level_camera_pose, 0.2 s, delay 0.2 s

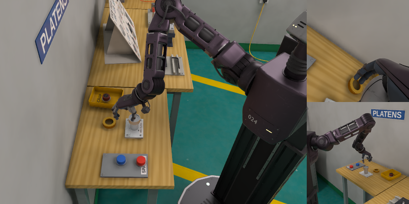R -61 804 731, 0 100 1, -98 0 19, 46, tips 12 10 105, 20 69 105, 5 69 105, -8 34 56, -18 33 50. Base. Camera 1758, 4 70 71, 100 -6 0
R485701433500600501402500519046t500500500i500500500m500500500r500500500l500500500 B500500500

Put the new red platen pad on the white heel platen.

R497701409500600500400500501046t500499500i500501500
